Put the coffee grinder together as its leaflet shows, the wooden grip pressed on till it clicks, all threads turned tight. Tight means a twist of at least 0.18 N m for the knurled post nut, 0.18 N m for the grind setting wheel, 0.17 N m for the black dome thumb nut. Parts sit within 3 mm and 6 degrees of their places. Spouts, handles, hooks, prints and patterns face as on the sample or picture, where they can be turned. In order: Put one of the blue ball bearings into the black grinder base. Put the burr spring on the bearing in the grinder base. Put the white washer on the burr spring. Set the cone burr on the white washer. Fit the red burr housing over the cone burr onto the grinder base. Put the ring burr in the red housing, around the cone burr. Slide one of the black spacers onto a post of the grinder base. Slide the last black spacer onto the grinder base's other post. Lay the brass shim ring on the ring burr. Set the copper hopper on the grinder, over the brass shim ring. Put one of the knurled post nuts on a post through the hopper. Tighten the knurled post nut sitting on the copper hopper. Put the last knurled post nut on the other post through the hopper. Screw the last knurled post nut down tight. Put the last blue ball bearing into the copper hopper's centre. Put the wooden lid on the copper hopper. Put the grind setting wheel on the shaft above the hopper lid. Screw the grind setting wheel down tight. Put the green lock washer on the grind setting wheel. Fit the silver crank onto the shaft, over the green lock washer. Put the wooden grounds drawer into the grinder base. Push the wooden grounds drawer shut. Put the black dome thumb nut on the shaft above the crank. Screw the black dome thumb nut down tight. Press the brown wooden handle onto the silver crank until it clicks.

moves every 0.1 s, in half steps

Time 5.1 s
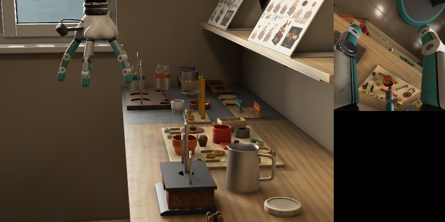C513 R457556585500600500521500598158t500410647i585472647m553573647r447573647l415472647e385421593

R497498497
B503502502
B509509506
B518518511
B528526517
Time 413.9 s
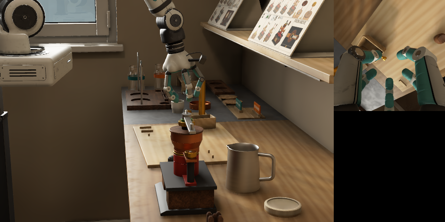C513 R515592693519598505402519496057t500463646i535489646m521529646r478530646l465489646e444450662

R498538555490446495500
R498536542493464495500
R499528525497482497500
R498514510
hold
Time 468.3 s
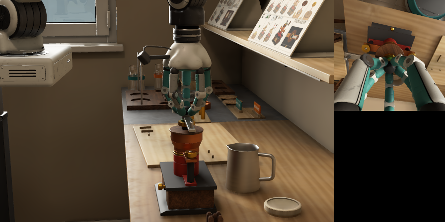C513 R511569549500600500568500573019t500482646i517494647m511514647r490514646l484495646e442455604

R497498503500606500500
R499498501500606500500
R500500503500604500500
R500498503500604497500
R500498503500604497500i486506492m490489492l514502492
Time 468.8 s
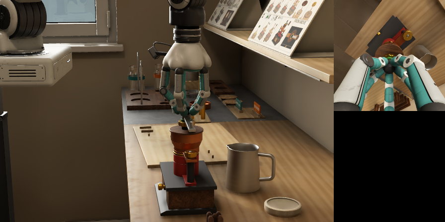C513 R510569549500600500598500482019t500482646i517494647m511514647r489514646l483495646e442455604

R499498501500604500500
R500498503500606500500
R500498503500606500500
R499498501501604499500i487504493m492488493r510491493l514504492
R499498501500604497500
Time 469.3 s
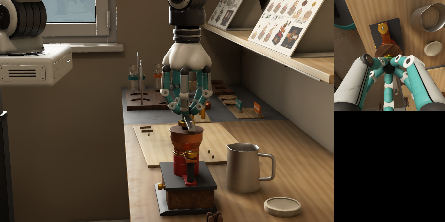C513 R510569549499600501538501408019t500482646i517495647m510515647r489513646l483494646e442455604

R500498503499606499500
R500498503500606500500
R500498503500604500500
R500498503500604500500
R500498503501604499500
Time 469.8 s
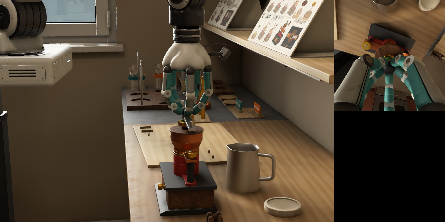C513 R510569549499600500443500418020t500482646i517495647m511515647r489514646l483495646e442455604

R499498501500604497500
R499498501499606499500
R500498503500606500500
R500498503500604500500
R499498501500598500500
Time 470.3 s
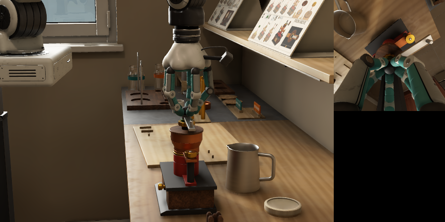C513 R510569549500600500400500504020t500482646i517495647m511515647r490514646l484495646e442455604

R499498501500580500500
R499498501501556499500m490488492r510490493l514501493
R499498501501528499500
hold
hold
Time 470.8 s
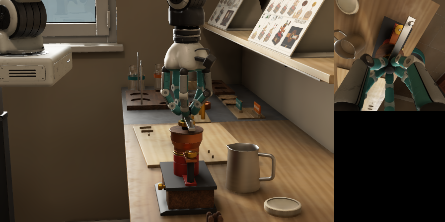C513 R510569549500600500411500546020t500482646i517495647m511515647r490514646l484494646e442455604

Rt500506497i491503496m493492495r506493496l509502496
Rt500501499i498501499m498498499r502498499l502500499
Rt500499500i501500500m501500500r500501500l499500500
R499498501
Rt500499500m500500499r500501500
Ri500499500m500501500r499501500l499499500
Rt500497499i503499499m501503499r498503499l497499499
Rt500498500i503498499l497499500
Rr499501500
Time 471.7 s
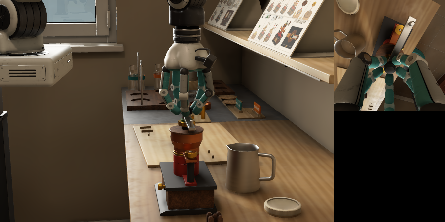C513 R511569549500600501411500546028t500478646i521493647m513518647r488518646l480493646e442455604

Rt500499500m501501500
Rt500499500r499500500l499500500
R499496501499496499500r499500500l499500500
R499494501499486499500
R497484503499464501500
R497476500499442501500
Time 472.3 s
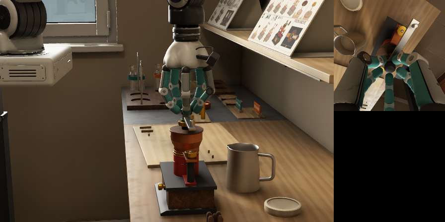C513 R511568549500600500406500533030t500477646i522493647m514519647r487518646l479493646e441454605

R500474494500422500500l499500500
R501478486500410500500
R502486472500406500500
R504496462500404500500
R505498458500402500500
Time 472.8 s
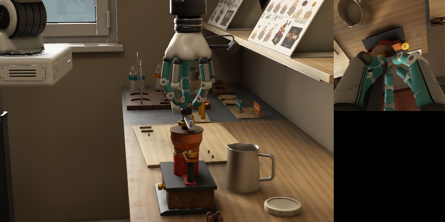C513 R511564543500600500412500452030t500477646i522493647m514519647r487518646l478493646e441456602

R505498458500402500500
R502498458500404500500
R504498459500404500500
R505498461500404500500
R504500462499408499500
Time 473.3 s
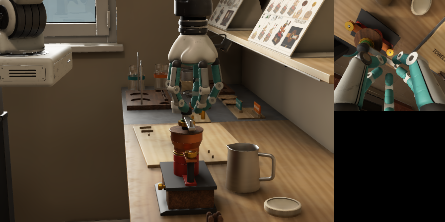C513 R513564531500600501485501401030t500477646i522493647m514519647r487518646l478493646e444462595

R502512472499418499500
R502524485497430500500
R500528494499448501500
R499524501500466500500
R501514501500484500500
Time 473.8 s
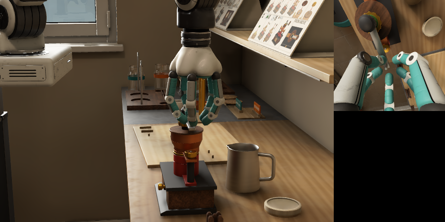C513 R514570527500600501542501409030t500477646i522493647m514519647r487518646l478493646e447467592

R505502503
R508496503
R508498503499500499500
R505498503
R503498503
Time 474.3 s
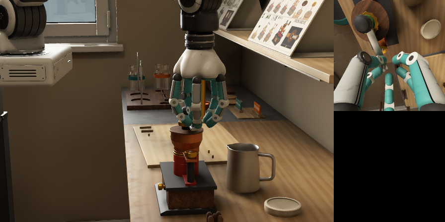C513 R516570527500600500544500410030t500477646i522493647m514519647r487518646l478493646e448468592

hold
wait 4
R498496504
hold
hold
hold
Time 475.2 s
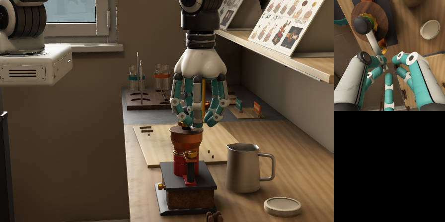C513 R517570527500600500544500410030t500477646i522493647m514519647r487518646l478493646e448468592

R487498501
R480498499500506500500
R480496499500524500500
R487496501500544500500
R490498501500556500500
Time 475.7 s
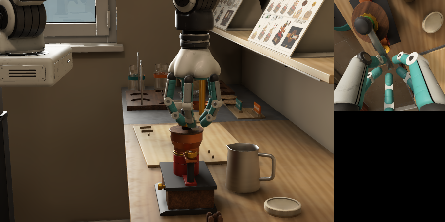C513 R513570527500600500527500404030t500477646i522493647m514519647r487518646l478493646e446467592

R493498501500560500500
R493498501500554500500
R493498501500544500500
R490496501500526500500
R487496501
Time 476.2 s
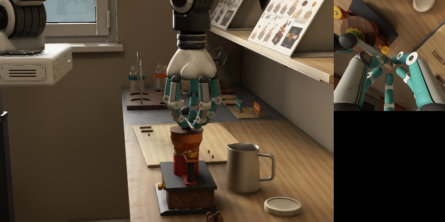C513 R512570527500600500483500401030t500477646i522493647m514519647r487518646l478493646e445466592

R487498501
R490498501
R494498500
hold
hold
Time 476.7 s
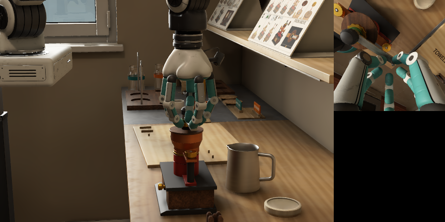C513 R510570526500600500483500401030t500477646i522492647m514519647r487518646l478493646e445465592

hold
R507498505
R517498507500506500500
R515498505500526500500
R508498503500546500500
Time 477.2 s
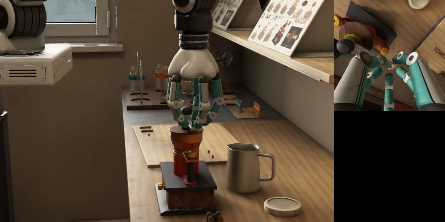C513 R513570527499600500470500405030t500477646i522492647m514519647r487518646l478493646e446467592

R504496502499556499500
R503496503499558499500
R503496503501554499500
R503498503501544499500
R505498503500526500500
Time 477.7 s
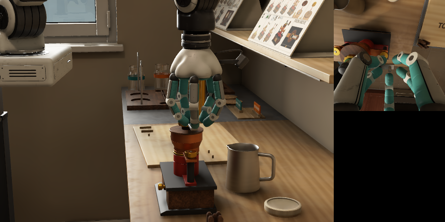C513 R515570527500600501430500429030t500477646i522492647m514519647r487518646l478493646e447467592

R510498505
R508498503
R505498503
hold
hold
R499498501
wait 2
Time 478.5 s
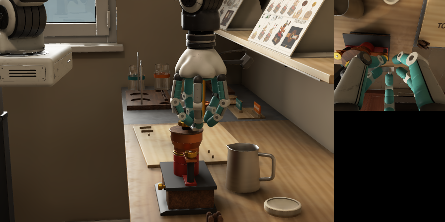C513 R517570527500600500429500430030t500477646i522492647m514519647r486518646l478493646e448469592

R489496499
R480496499500494500500
R482498500500474500500
R487498501500456500500
R490498501499444499500
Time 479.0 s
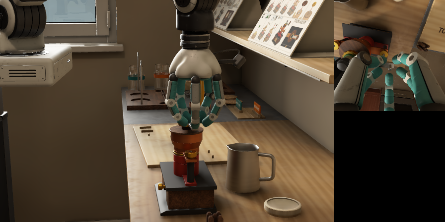C513 R514570527500600500443500418030t500477646i522492647m514519647r486518646l478493646e446467592

R491498502499442499500
R493496501500448500500
R493496501500456500500
R490498501500474500500
R486498499
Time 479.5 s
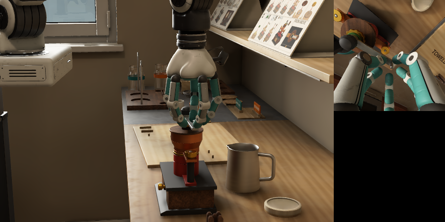C513 R512570527500600500482500402030t500477646i522492647m514519647r486518646l478493646e445466592

R486498499
R490498501
hold
hold
R505488503500484500500
